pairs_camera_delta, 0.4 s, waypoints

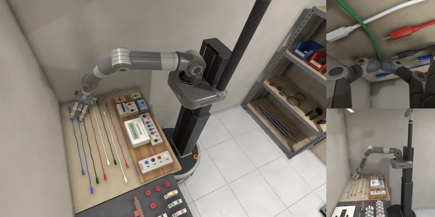R -616 -6 1330, -51 61 60, 4 72 -69, 0, tips 0 -12 159, 30 114 166, 0 7 161, -30 111 167. Base. Camera 1952, 11 -64 -76

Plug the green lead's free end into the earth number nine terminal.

position x=+1 y=-15 z=-15 rotation rx=+1.1 ry=+0.0 rz=+0.3 thumb thumb_x=+0 thumb_y=+8 thumb_z=-5 index index_x=+0 index_y=-6 index_z=+5 middle middle_x=+0 middle_y=-13 middle_z=-8 ring ring_x=+0 ring_y=-14 ring_z=+7 | base forward=+0 left=+0 turn_left=+0.0
